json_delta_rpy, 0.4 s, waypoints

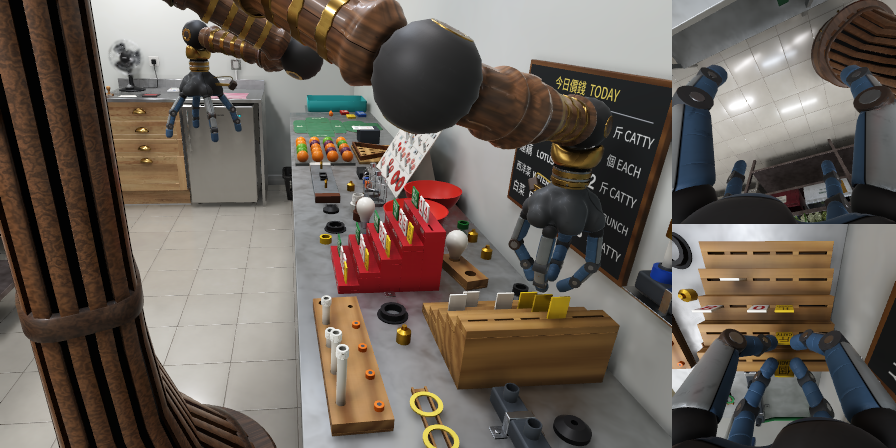R 633 -548 181, 0 0 -100, 35 -94 0, 33, tips 0 -26 178, 26 0 179, 0 27 179, -27 0 179. L 299 503 278, 0 0 -100, 0 -100 0, 195, tips 0 110 179, 110 0 179, 0 -110 179, -110 0 179. Base. Camera -86 -1006 602, 46 79 -39, 87 -50 2

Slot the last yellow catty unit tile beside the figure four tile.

{"right": {"position": {"x": 0.9, "y": 1.2, "z": -38.5}, "rotation": {"roll": 0.0, "pitch": -0.1, "yaw": 0.0}, "grip": 0.11, "thumb": {"thumb_x": 0.0, "thumb_y": 6.5, "thumb_z": 0.0}, "index": {"index_x": -8.0, "index_y": 0.0, "index_z": 0.0}, "middle": {"middle_x": 0.0, "middle_y": -6.9, "middle_z": 0.0}, "ring": {"ring_x": 6.9, "ring_y": 0.0, "ring_z": 0.0}}, "left": {"position": {"x": 0.3, "y": -0.1, "z": -0.1}, "rotation": {"roll": -0.1, "pitch": 0.0, "yaw": 0.0}}}
